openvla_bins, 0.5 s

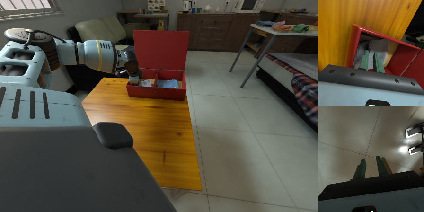R 341 481 267, -2 66 75, -91 30 -29, 30. L -144 -147 714, -1 35 93, 0 -93 35, 14. Base. Head 50 45. Camera 1016, 0 -71 -71

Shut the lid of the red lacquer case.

128 128 128 128 128 128 70 129 115 108 119 128 128 32 128 128 128 128 128
